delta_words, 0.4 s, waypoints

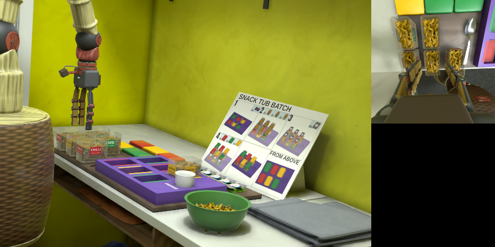R -307 405 2046, 0 100 0, 57 0 -82, 69. Base. Camera 1314, 2 18 98, 100 -9 0

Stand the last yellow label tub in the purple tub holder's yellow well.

R left 3 down 54 away 2 cw 1 B500500500
